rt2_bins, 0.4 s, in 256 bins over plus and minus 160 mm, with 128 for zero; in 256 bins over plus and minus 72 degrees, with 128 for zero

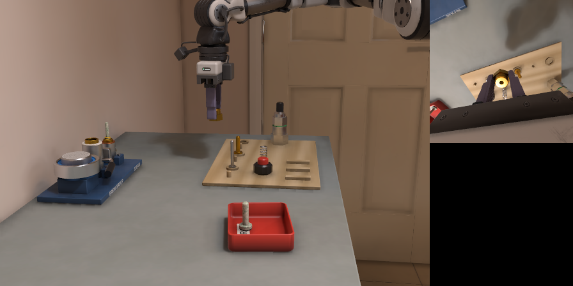R 669 -109 121, 1 0 -100, -10 -99 0, 31. Base. Camera 474 1038 360, 16 -95 -26, -99 -16 -2

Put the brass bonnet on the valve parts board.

0 64 107 101 128 127 129 255 128 128 128
